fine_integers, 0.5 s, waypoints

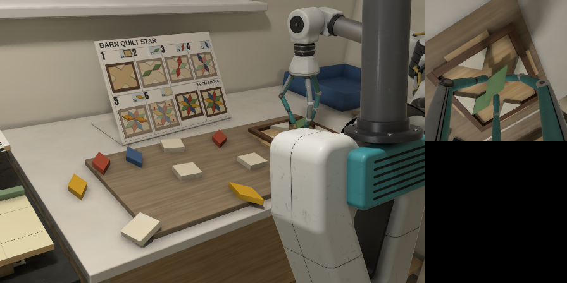R 616 -488 849, -9 -9 -99, -85 -51 13, 46, tips 0 -27 199, 26 15 200, -26 16 199. Base. Camera -221 446 1316, 74 -53 -41, -56 -83 7
61623,-48790,84909,26268,-14748,-555,4551,0,-2713,19932,2551,1513,19993,-2625,1586,19912,0,0,0

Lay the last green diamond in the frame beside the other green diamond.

61992,-52176,84109,24997,-16204,-360,3055,0,-2325,19843,2198,1144,19920,-2382,1316,19834,1,43,1
